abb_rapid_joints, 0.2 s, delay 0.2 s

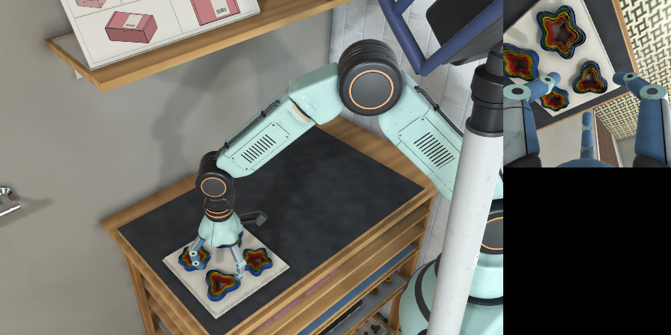R joints -43 34 97 -4 45 -74, 378 364 963, 0 1 -100, -50 86 0, 88, tips 0 -53 146, 45 26 147, -45 26 147. Torso joints 312. Base. Camera -255 777 1823, 61 -49 -62, -64 -77 -3
MoveAbsJ [-43.4,34.5,97.0,-4.5,44.8,-73.8], vmax, fine, tool0;
g_MoveTo 87.9;
Set_thumb [0.0,-52.8,146.5];
Set_index [44.7,25.6,147.0];
Set_middle [-44.7,25.8,146.7];
Set_torso [312.5];
Set_base [0.0,0.0,0.0];

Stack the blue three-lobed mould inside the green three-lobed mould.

MoveAbsJ [-38.3,23.1,104.9,-3.9,48.6,-79.0], vmax, fine, tool0;
g_MoveTo 94.6;
Set_thumb [0.0,-54.9,146.3];
Set_index [47.4,27.1,146.7];
Set_middle [-47.6,27.3,146.4];
Set_base [0.0,0.2,0.0];
